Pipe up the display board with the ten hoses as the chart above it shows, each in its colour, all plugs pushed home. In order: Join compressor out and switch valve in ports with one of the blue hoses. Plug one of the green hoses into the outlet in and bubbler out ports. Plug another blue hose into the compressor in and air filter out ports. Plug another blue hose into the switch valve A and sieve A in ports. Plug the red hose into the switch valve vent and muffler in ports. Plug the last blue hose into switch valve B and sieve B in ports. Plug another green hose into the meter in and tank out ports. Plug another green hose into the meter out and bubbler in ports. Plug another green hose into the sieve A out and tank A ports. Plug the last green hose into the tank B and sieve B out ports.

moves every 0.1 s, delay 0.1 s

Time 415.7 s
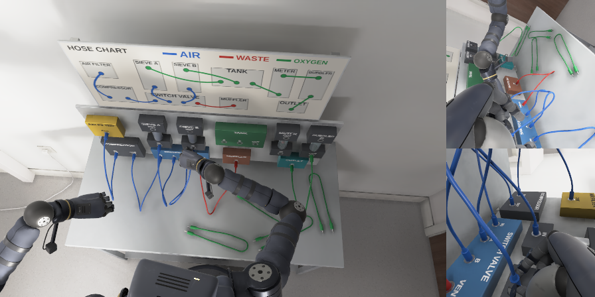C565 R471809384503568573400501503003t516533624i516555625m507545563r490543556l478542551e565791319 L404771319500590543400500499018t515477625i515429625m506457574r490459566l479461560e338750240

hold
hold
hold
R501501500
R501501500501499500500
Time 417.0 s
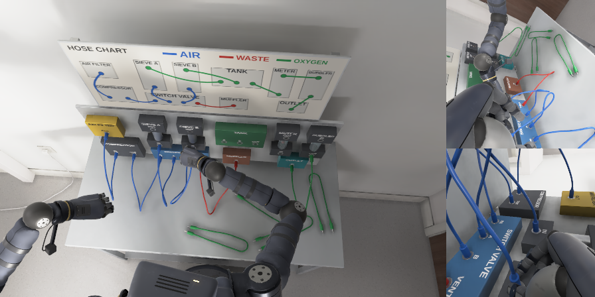C565 R471810386502567574400501502002t517533624i516555625m507545563r490543556l478542551e565791320 L404771318500590543400500499018t515477625i515429625m506457574r490459566l479461560e338750240

R505502514
R505501511
R503501506500501500500
R500501500500500500500
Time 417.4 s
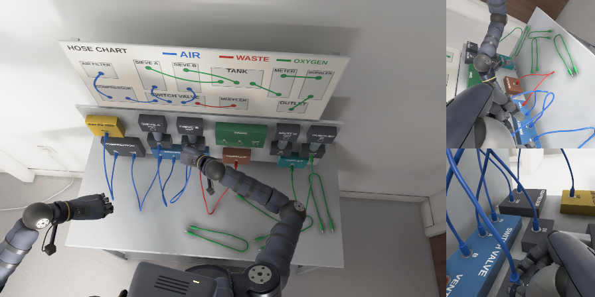C565 R471809387502567574400501502002t517533623i516555625m507545563r490543556l478542551e565790320 L404771318500590543400500499018t515477625i515429625m506457574r490459566l479461560e338750240

R500500499
R500500498499500500500
hold
Rt504529488i506470484 L500500499
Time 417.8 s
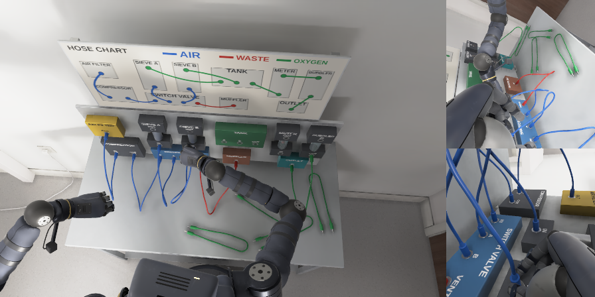C565 R471810387502568574400501502002t515533623i516555625m507545563r490543556l478542551e565791320 L404771320500591543400500499018t515477625i515429625m506457574r490459566l479461560e338750240

hold
hold
Rt502515495i503484494
Rt499500500i499500500
Rt500499500i499501500
